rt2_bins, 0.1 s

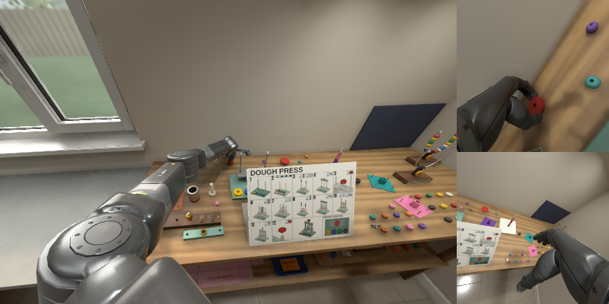R 588 -176 497, 0 0 -100, 96 26 0, 96, tips 15 -12 123, 21 106 124, 4 106 125, -13 107 122, -28 104 102. L 632 521 26, -8 16 -98, -90 -43 0, 37, tips 15 -21 124, 24 -73 125, 6 -73 125, -10 -41 58, -22 -41 53. Base. Head 40 36. Camera 65 57 642, 61 52 -60, 64 -77 -1

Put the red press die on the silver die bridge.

0 128 128 128 128 128 128 0 128 128 128 128 128 128 128 128 128 128 128 128 128 128 128 128 124 144 128 128 122 197 128 128 128 128 128 128 128 128 128 128 128 128 128 128 128 128 128 128 128 128
